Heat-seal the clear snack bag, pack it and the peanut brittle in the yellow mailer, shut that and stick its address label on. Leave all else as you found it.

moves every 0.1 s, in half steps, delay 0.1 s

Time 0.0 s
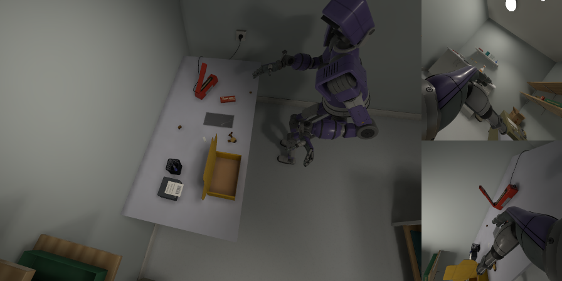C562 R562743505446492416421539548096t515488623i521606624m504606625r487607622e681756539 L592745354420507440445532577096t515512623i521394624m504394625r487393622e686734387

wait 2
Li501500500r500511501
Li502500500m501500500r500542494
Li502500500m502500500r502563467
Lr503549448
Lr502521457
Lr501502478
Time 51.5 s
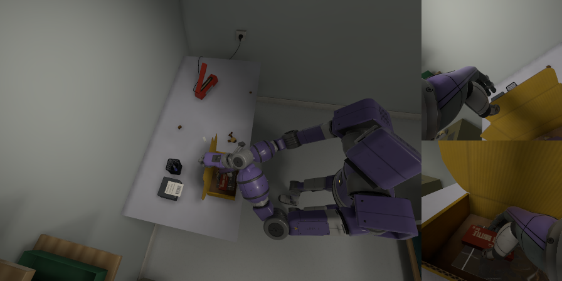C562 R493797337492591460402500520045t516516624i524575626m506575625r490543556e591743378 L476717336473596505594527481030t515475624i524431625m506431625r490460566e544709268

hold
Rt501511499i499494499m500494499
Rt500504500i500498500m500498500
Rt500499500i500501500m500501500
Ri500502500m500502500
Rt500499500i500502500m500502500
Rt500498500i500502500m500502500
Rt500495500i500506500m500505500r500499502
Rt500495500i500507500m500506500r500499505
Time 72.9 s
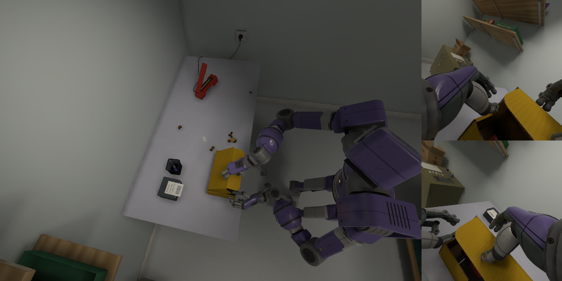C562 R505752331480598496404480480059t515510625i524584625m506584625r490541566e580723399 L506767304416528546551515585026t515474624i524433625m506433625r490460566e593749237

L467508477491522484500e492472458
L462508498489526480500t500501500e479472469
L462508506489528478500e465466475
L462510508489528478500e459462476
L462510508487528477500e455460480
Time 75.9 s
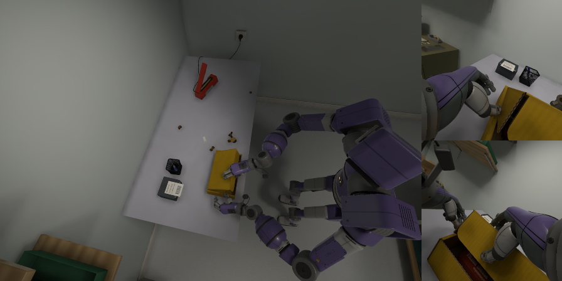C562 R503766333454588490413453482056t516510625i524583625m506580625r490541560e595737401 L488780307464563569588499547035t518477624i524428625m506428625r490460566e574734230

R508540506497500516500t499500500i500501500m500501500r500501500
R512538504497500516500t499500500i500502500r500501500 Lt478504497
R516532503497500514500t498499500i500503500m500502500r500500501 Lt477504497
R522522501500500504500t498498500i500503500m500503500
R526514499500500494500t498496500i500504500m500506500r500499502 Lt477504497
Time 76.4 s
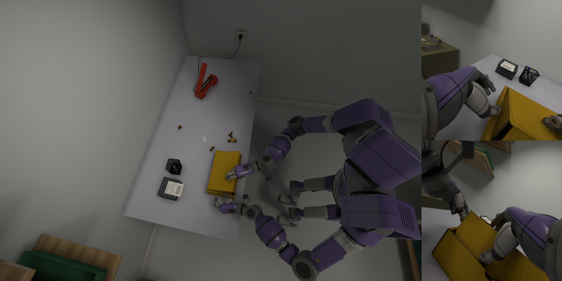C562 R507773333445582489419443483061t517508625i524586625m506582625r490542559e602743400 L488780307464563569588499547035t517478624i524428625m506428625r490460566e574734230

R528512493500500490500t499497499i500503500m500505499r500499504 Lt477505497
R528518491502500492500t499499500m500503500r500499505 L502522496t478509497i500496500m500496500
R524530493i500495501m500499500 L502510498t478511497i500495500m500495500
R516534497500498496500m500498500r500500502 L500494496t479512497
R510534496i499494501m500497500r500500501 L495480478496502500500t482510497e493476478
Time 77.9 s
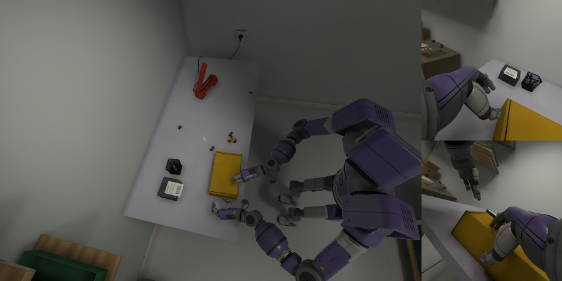C562 R516786332447584489417446483071t515505625i524590625m506592624r490540566e611748397 L486772299465564568589500546046t515484624i524423625m506423625r490460566e573726223

Rm500492501
Rm500491501
hold
Rm501490502
R500520500i500495501m501489502
Ri500495500e490496502 L496502500
Rm501488501
L496504500
Rm500488500
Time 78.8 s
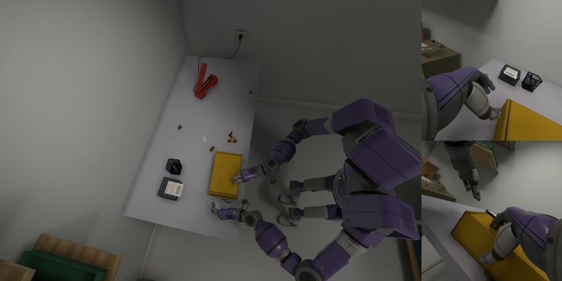C562 R516786332447584489418446483070t515505625i524589625m506591625r490540566e611748397 L486772299465564568589500546046t515484624i524423625m506423625r490460566e573726223

Rm500487500
hold
R500512500m500486500
R500496500
R500468500 L498500500
R502438500500500496500t500498499i500497500e477476521
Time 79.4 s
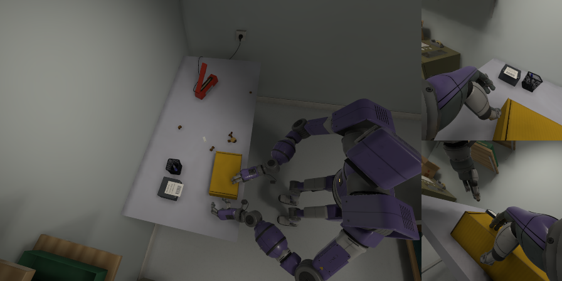C562 R516785331448585490417447483067t515505625i524587625m506588626r490540566e610748398 L485772299465564568589500546046t515484624i524423625m506423625r490460566e573726223

R498418508500506500500t500504500i500494500m500504500e475474521
R495420520500514500500t500510500i500489500m500509500
R489438534500522500500t500512500i500488500m500509500
R484460545502530502500t500511500i500495500
R484480551502534502500t500510500i500496500
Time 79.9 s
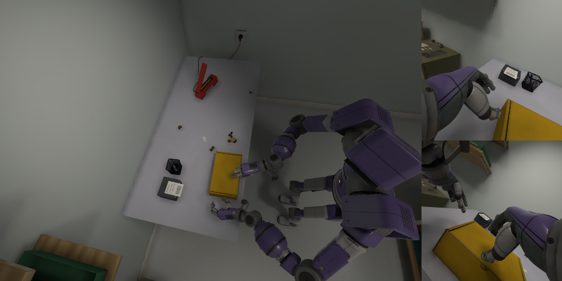C562 R515767336448585495415448491052t515513625i524575625m506586625r490540566e606743402 L485772299465564568589500546046t515484624i524423625m506423625r490460566e573726223

R484490553502536502500t500502500m500495500
R484494553502536504500t500500499m500497500e497508484
R484494555502538504500t500502500i500499500m500493500e493506484
R482494555502538504500m500489500e491506480
R482494553502536504500t500503500m500488500e491504478
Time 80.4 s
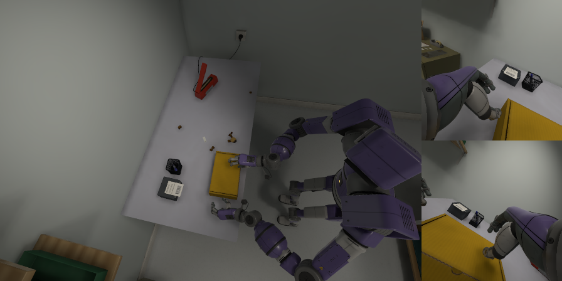C562 R510763351447584513418445518042t515520624i524571625m506583625r490540566e605745398 L485772299465564568589500546046t515484624i524423625m506423625r490460566e573726223

R486496543502530502500t500503500i500498500m500499500e491504482
R489498536500524502500t501509498i500495499m500500499r500500498e491502486
R493500520500514502500t500501500i500499500m500498500r500500501
R498498510t500504499i500499500m500493499r500500499
R500500502t499496501i500503501m500496501r500500501
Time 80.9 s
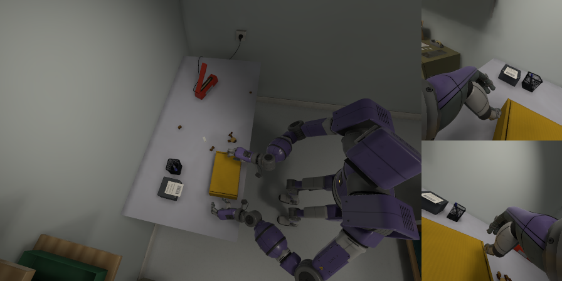C562 R507762362450582527427443538029t516527624i524568625m506573625r490540566e603746394 L485772299465564568589500546046t515484624i524423625m506423625r490460566e573726223

Ri500502500m500499500
hold
Rt500498500 B503499504
B510496515
B519492529
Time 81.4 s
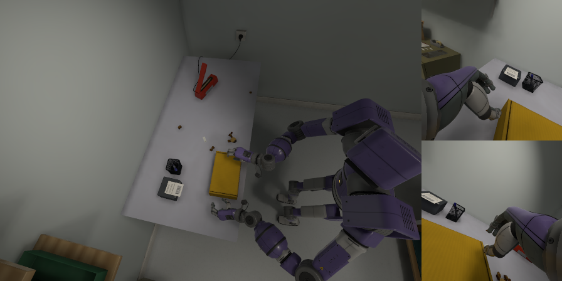C562 R505761361449582526426443536032t515523624i524570625m506571625r490540566e600746394 L485772296463564568588500548046t515484624i524423625m506423625r490460566e573726223

B528488543
B537485554
B543483564
B546483569
B549482574
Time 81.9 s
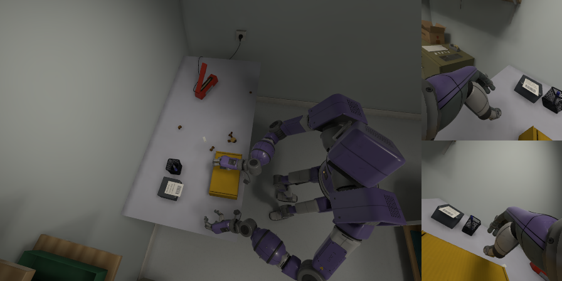C562 R479762343445582515420443520032t515523624i524570625m506571625r490540566e566746395 L473772276450564558576500565046t515484624i524423625m506423625r490460566e575726222

B549482573
B548482571
B543484564
B537486556
B529489545
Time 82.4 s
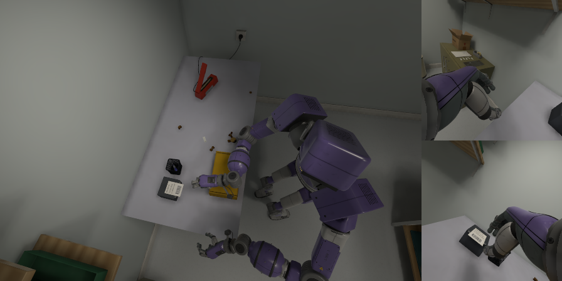C562 R454762314443582501418443500032t515523624i524570625m506571625r490540566e525746386 L465772247438564544558500582046t515484624i524423625m506423625r490460566e578726221

B520492531
B510495516
hold
hold
hold
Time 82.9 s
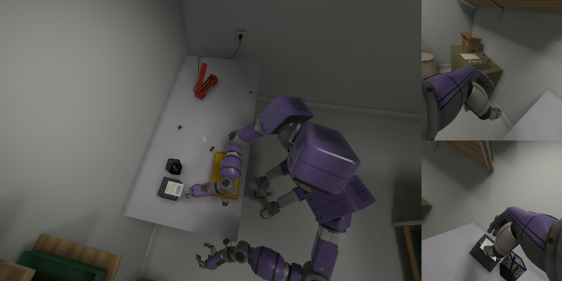C562 R450762306443582497418443495032t515523624i524570625m506571625r490540566e516746382 L464772240435564540552500585046t515484624i524423625m506423625r490460566e579726220

hold
hold
hold
hold
R492508506500504500500
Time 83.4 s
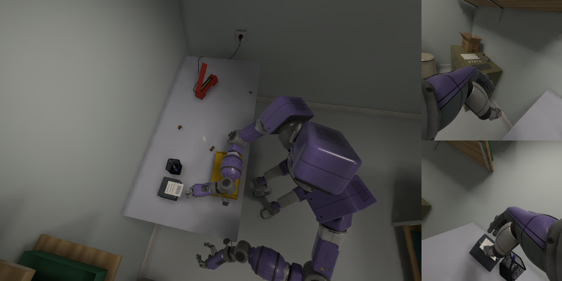C562 R450762306443582497418443495032t515523624i524570625m506571625r490540566e516746382 L464772240435564540553500585046t515484624i524423625m506423625r490460566e579726220

R484520511500508500500
R471534517500512502500
R461542524500518502500
R453554530500522502500
R451558532500522502500
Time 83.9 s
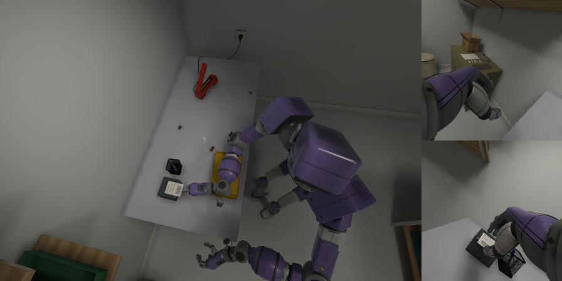C562 R441771312442582505419442506032t515523624i524570625m506571625r490540566e517747379 L464772240435564540552500585046t515484624i524423625m506423625r490460566e579726221

R453554530500522502500
R459544526500520502500e491494472
R469534519500514502500
R479522513500510502500
R492510506
